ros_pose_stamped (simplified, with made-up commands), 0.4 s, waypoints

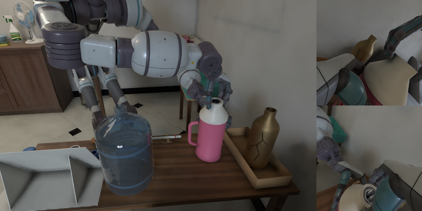R 754 231 301, 0 1 -100, 2 100 1, 59, tips 22 15 153, 30 97 155, 6 93 155. L 745 246 185, 55 -76 -33, -81 -59 0, 110, tips 22 10 153, 29 -121 155, 6 -121 155. Camera 1177 -389 696, -70 51 -50, 60 80 -2
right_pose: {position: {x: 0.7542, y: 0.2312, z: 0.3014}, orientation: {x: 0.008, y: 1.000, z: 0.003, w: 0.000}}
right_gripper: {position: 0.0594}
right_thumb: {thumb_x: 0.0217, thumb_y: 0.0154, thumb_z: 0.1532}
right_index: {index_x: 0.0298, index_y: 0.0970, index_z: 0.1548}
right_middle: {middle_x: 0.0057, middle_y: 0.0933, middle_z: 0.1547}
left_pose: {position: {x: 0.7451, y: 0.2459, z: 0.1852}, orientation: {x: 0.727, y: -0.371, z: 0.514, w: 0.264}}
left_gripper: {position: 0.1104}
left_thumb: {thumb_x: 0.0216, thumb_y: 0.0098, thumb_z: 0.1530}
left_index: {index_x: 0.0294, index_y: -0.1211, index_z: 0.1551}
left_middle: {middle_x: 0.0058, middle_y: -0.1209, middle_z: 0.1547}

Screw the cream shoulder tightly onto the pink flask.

right_pose: {position: {x: 0.7543, y: 0.2309, z: 0.3008}, orientation: {x: 0.017, y: 1.000, z: 0.002, w: -0.001}}
right_gripper: {position: 0.0396}
right_thumb: {thumb_x: 0.0248, thumb_y: 0.0557, thumb_z: 0.1449}
right_index: {index_x: 0.0294, index_y: 0.0700, index_z: 0.1494}
right_middle: {middle_x: 0.0063, middle_y: 0.0797, middle_z: 0.1508}
left_pose: {position: {x: 0.7450, y: 0.2460, z: 0.1854}, orientation: {x: 0.727, y: -0.371, z: 0.514, w: 0.264}}
left_gripper: {position: 0.0955}
left_thumb: {thumb_x: 0.0224, thumb_y: -0.0246, thumb_z: 0.1572}
left_index: {index_x: 0.0288, index_y: -0.0952, index_z: 0.1573}
left_middle: {middle_x: 0.0057, middle_y: -0.1063, middle_z: 0.1546}
